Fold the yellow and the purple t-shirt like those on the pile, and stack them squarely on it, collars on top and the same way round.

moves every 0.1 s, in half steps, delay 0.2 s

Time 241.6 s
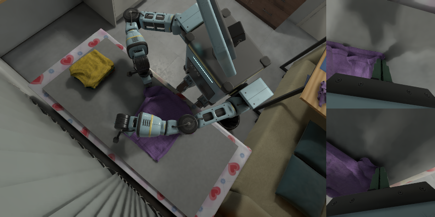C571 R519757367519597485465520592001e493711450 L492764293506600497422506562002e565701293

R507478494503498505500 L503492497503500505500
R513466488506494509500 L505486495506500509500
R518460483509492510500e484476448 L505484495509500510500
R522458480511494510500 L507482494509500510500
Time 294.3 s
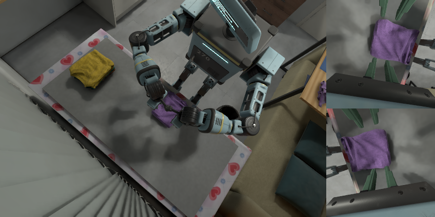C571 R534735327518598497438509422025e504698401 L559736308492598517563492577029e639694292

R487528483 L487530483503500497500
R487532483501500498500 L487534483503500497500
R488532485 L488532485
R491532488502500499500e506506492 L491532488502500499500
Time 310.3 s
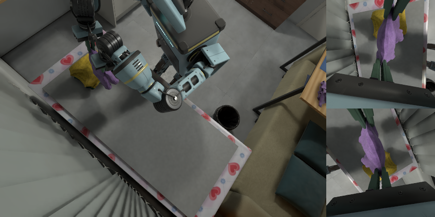C571 R446688376494597476418481445007e446668458 L463689351476597503582518554005e535668312

R445498494495488505500 L455498501495490505500
R445498494495488505500 L453498502496490507500
R445500494495490505500 L453498502497488505500
R445500494495490505500 L455498501497488505500
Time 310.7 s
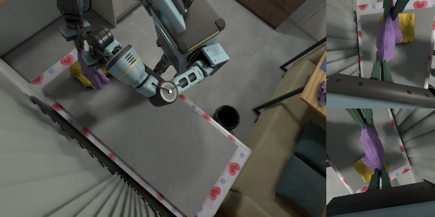C571 R434687375493596473424477439007e446669458 L453689352473596498577523560005e530667319

R445498494495488505500 L455498501495488505500
R445498494495488505500 L455498501495488505500
R447498493495490505500 L455498501495488505500
R447498493495490505500 L455498501496490507500
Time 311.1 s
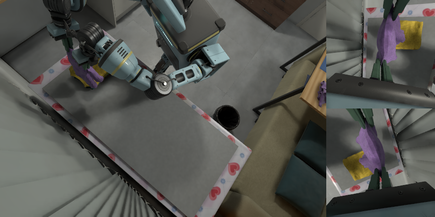C571 R422687374492595469430473434007e446670456 L443688352470595493570527566005e524665326

R444498492495488505500 L455498501496490507500
R447498493495488503500 L455498501495488505500
R457498495497490503500 L463498501497490503500
R468498496497494503500 L474498503497494503500
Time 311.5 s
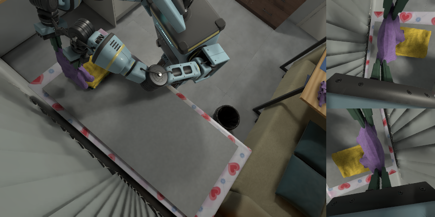C571 R410687372492593465437468429007e448669452 L434688352467594488564531570005e519664335

R483498496 L486498502
L496500499499498502500
R500498500501500502500
hold
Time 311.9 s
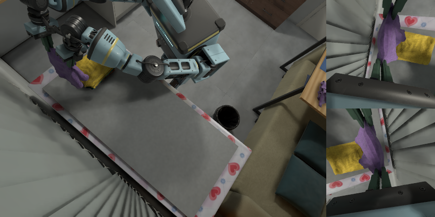C571 R403687371492593463441466427007e450668447 L428688353466593484560534573005e516663343

hold
hold
hold
hold
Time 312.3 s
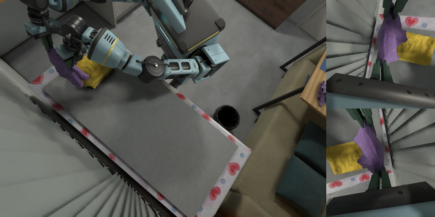C571 R403686371492593463441466427007e450668447 L428688353466593484559535573005e516663343

hold
R500500500500498500500
hold
R500500500
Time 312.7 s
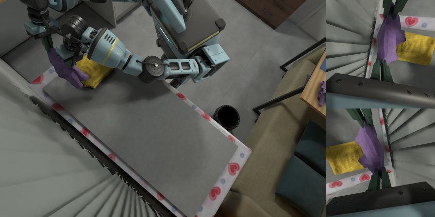C571 R403686371492593463441466427007e450668447 L428688353466593484559534573005e516663343

hold
hold
hold
hold
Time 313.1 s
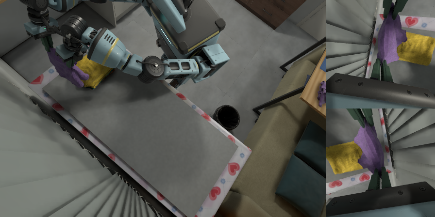C571 R403686371492593463441466427007e450668447 L428688353466593484559534573005e516663343

hold
hold
hold
hold
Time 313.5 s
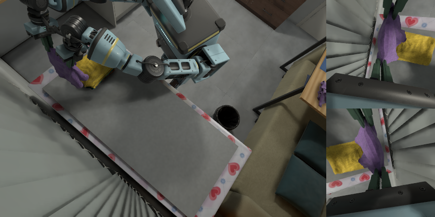C571 R403686371492593463441466427007e450668447 L428688353466593484559534573005e516663343

hold
hold
hold
hold
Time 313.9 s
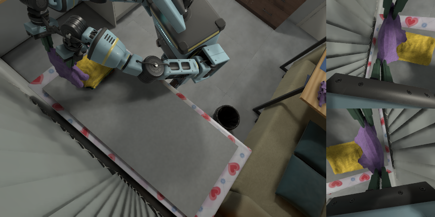C571 R403686371492593463441466427007e450668447 L428688353466593484559534573005e516663343

R501508502 L501508502
R502520501499500502500e487510522 L503518503
R503532503 L503530505
R503540505498500501500 L503538505499498502500e504514476
R504544507496500501500 L504542507
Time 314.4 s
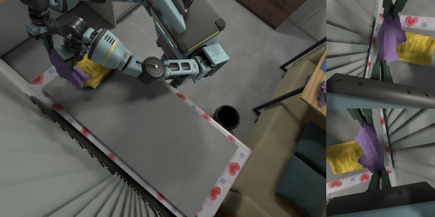C571 R403688372491593463441465427007e449669449 L428690353466593484559535573005e516665342

R506542509 L506542509499500502500
R509542510499500502500 L506544509
R509542510499500502500 L509542510498500501500
R512538513497500503500 L512538513497500503500
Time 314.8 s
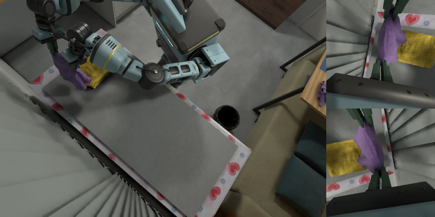C571 R404697373490592462442464427007e445676456 L429698355465592483558536573005e517669337

R513532519495500503500 L515532519495500503500
R517526525495500503500 L519526524495500503500
R522524529495498503500 L524524529495500503500
R525522531493498504500 L525522531495500505500
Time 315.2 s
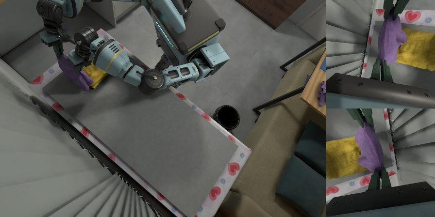C571 R407705376488591460442461428007e442682464 L431707358463591481558539572005e518673333

R525518531493500504500 L525518531495500503500
R525518531495500503500 L525518531495500503500e501498498
R525516531495500503500e500508549 L525516531495500503500
R525516531495500505500 L524516529495500503500
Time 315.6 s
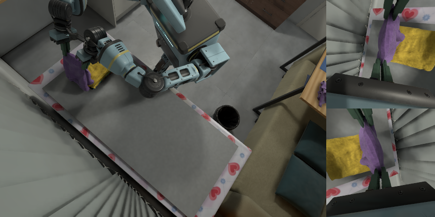C571 R412710382485588456444456430007e441687476 L436711364460589477556543570005e519675331

R524516529495500505500 L524516529495500503500
R522520529495500503500 L525520531495500503500
R522520529495500503500 L525520531495500505500
R522520529495498503500 L524520529495500505500
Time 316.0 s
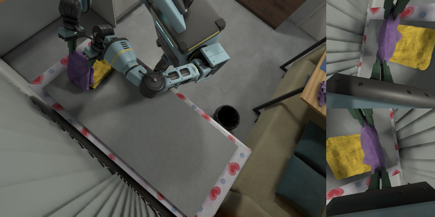C571 R417714389482586453445451432007e441690487 L442715370458587474555548568005e519675331

R522520529495498503500 L522522527495500503500
R524522529495500503500 L522522529495500503500
R522524527495500503500 L522522529495498503500
R521524526495500505500 L522524527495498503500
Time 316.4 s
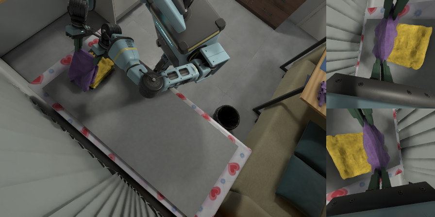C571 R422718395480584449447447434007e443693497 L447719377455584471553552567005e518677332

R519526526495500505500 L521528526495500503500
R521528526495500503500 L521528526495500503500
R519530526495500503500 L521530524495500503500
R519530526495500503500 L519530524495500505500e491504515
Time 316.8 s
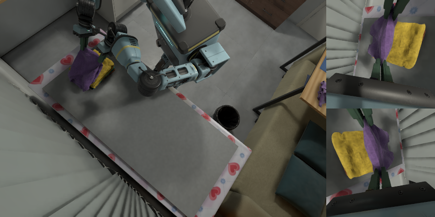C571 R427723401477581446449443436007e445696505 L451724383453582467552556565005e516679334

R519530524495500503500 L519530524495500505500
R519530524493500506500 L519528524493500504500
R518528522493500506500 L519530524493500504500
R518532520495500503500 L516534523495500503500
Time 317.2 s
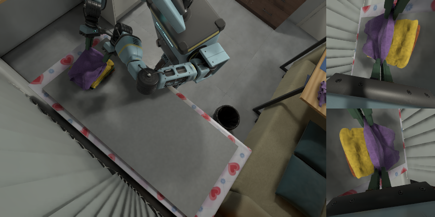C571 R431730406476579443450440438007e449699513 L456731388450579464549560563005e514680338

R515534519495498503500e518502528 L515534517495500503500
R510530514 L511528512497500503500
R504520509497500503500 L506520509499500502500
R503512503 L503512503
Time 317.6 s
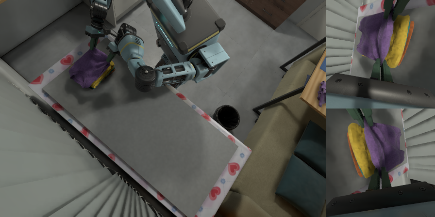C571 R435737411473575440452436440007e453701520 L459738393448576461548564560005e512684342

hold
R500500500
L500500500498500501500
hold
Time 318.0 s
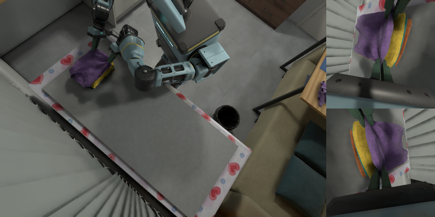C571 R436740412472574439453434441007e454701522 L460741394447575460547565560005e512685343

hold
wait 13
R503500503 L503502503
R503502505 L505502505
R504502507 L506504507
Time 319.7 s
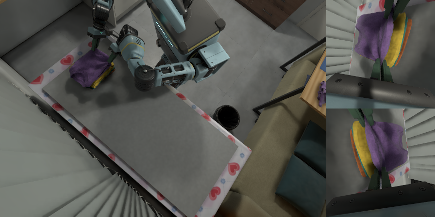C571 R436740412472574439453434441007e454701522 L460741394447575460547566559005e512685344

R504502507 L506504507498500501500
R503500505
hold
R500500500
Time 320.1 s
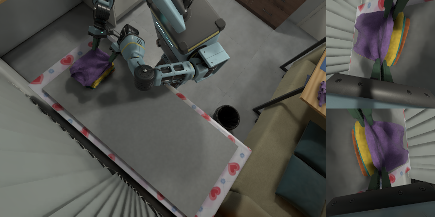C571 R437740413472574439453434441007e455701524 L461742395447574459547566559005e511686345

hold
hold
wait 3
R500498500502500499519 L500496500500502500521
R500496500 L499494498502502499500
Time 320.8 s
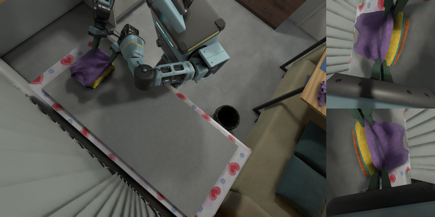C571 R437740413472574439453434441007e455701524 L461742395447574459547566559005e511686345

R499494498 L499494498
R500494500 L502494499
R503494503 L503494503
R503494505 L503494503
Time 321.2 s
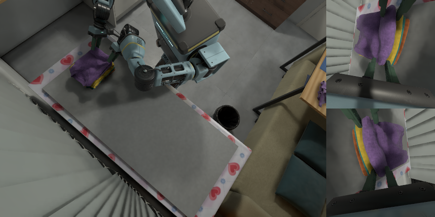C571 R437739413473575440453435441026e455701523 L461740395447575460548565559026e511685344

R503496505 L503496505
R503496505 L506496507
R503498505
hold
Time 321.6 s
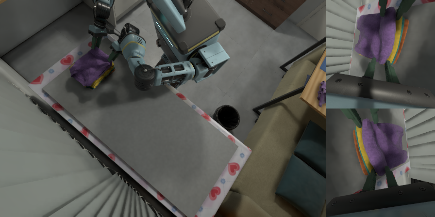C571 R438738414473575440453435441026e455700524 L462739396447575460548565559026e511685344

hold
hold
hold
hold
R502500499
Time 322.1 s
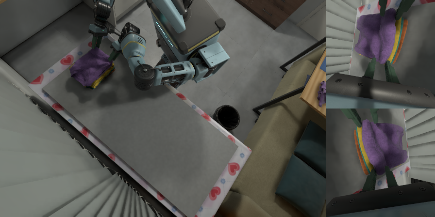C571 R438738415473575440453435441026e456700525 L462739396446575460548565559026e511685345

hold
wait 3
R506494509 L506494509
R515486517502500499500 L513486517504500499500
R519476524505500497500 L519476524505500497500
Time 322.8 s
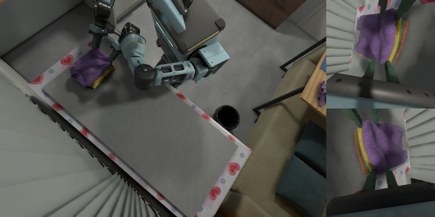C571 R438738415473575440453435441026e455700525 L463739396447575460548565559026e511685345

R517468525507500494500 L521468524507498494500e499468513
R511460518510500491500 L515462517510498491500e505452503
R503458510513500488500 L510460506513500488500e509464487
R495456505515500488500 L507456496515500488500e512480474
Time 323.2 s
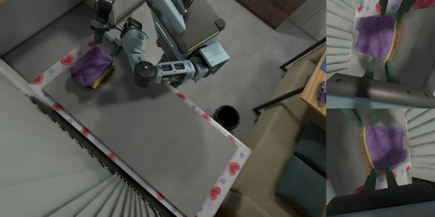C571 R442732420475578443451439438026e457697528 L466733401449578463549561562026e511682346

R491454506517500487500 L509454494517500487500
R489452507517500487500 L511452493517500487500
R491454506517500485500 L511454493517500485500
R491456504517500487500 L508456490515500486500
